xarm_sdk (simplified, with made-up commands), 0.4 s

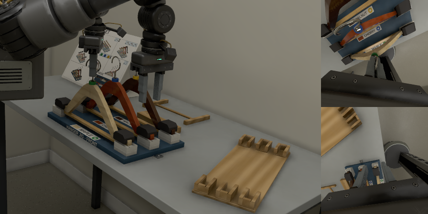R 400 -219 1043, 0 0 -100, -96 -28 0, 40. L 335 70 1038, 0 0 -100, -42 -91 0, 3. Base. Camera -73 -1178 1359, 45 84 -30, 89 -44 9
right.set_servo_cartesian([400.4, -219.4, 1042.7, -179.8, -0.2, -73.5])
right.set_gripper_position(306)
left.set_servo_cartesian([334.6, 70.0, 1038.4, -180.0, -0.1, -25.0])
left.set_gripper_position(26)
base.move(0.0, 0.0, 0.0)

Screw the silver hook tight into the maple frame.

right.set_servo_cartesian([400.5, -219.6, 1042.6, -179.8, -0.2, -73.5])
left.set_servo_cartesian([334.7, 69.9, 1038.3, -180.0, -0.1, -43.0])
left.set_gripper_position(2)
base.move(0.1, 0.0, 0.0)
